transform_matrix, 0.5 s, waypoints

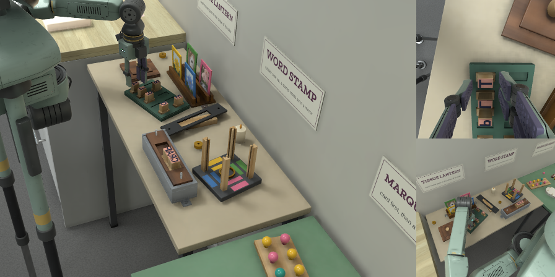R 568 74 65, 0 0 -100, 100 5 0, 40. Base. Camera -216 -1160 990, 53 57 -63, 76 -64 5
matrix: -0.053 0.999 -0.002 0.568 0.999 0.053 0.002 0.074 0.002 -0.002 -1.000 0.065; gripper: 0.040
base: 0.000 0.000 0.000

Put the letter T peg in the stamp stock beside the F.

matrix: -0.053 0.999 0.000 0.568 0.999 0.053 0.002 0.074 0.002 0.000 -1.000 0.053; gripper: 0.018
